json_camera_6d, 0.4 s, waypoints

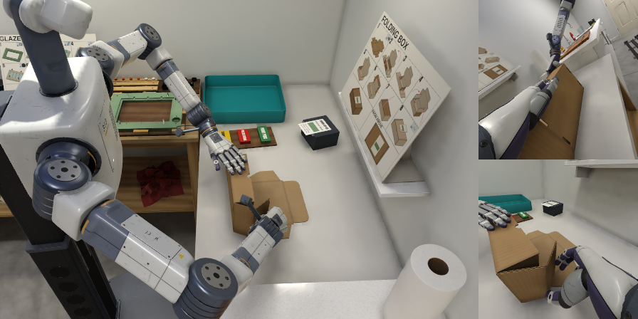R 69 197 1215, -36 33 87, 76 -45 48, 52, tips 15 14 125, 24 83 125, 6 79 125, -10 40 66, -21 39 59. L -55 42 1367, 24 90 37, -51 -21 83, 30, tips 56 -104 74, 27 -144 96, 5 -154 102, -17 -145 98, -40 -123 85. Base. Camera 1854, 1 -73 -68
{"right": {"position": [0.069, 0.197, 1.215], "rotation": [-0.548, -0.832, 0.090, 0.755, -0.446, 0.481], "gripper": 0.052, "thumb": [0.015, 0.014, 0.125], "index": [0.024, 0.083, 0.125], "middle": [0.006, 0.079, 0.125], "ring": [-0.010, 0.040, 0.066], "little": [-0.021, 0.039, 0.059]}, "left": {"position": [-0.055, 0.042, 1.367], "rotation": [-0.825, 0.391, -0.407, -0.510, -0.207, 0.835], "gripper": 0.030, "thumb": [0.056, -0.104, 0.074], "index": [0.027, -0.144, 0.096], "middle": [0.005, -0.154, 0.102], "ring": [-0.017, -0.145, 0.098], "little": [-0.040, -0.123, 0.085]}, "base": [0.000, 0.000, 0.000]}

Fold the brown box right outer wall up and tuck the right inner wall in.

{"right": {"position": [0.076, 0.192, 1.225], "rotation": [-0.573, -0.818, 0.043, 0.714, -0.473, 0.516], "gripper": 0.052, "thumb": [0.015, 0.014, 0.125], "index": [0.025, 0.082, 0.125], "middle": [0.006, 0.079, 0.126], "ring": [-0.010, 0.040, 0.065], "little": [-0.021, 0.039, 0.059]}, "left": {"position": [-0.059, 0.055, 1.384], "rotation": [-0.820, 0.385, -0.423, -0.541, -0.283, 0.792], "gripper": 0.015, "thumb": [0.057, -0.104, 0.075], "index": [0.021, -0.119, 0.116], "middle": [0.009, -0.140, 0.115], "ring": [-0.018, -0.141, 0.101], "little": [-0.040, -0.123, 0.085]}, "base": [0.000, 0.000, 0.000]}
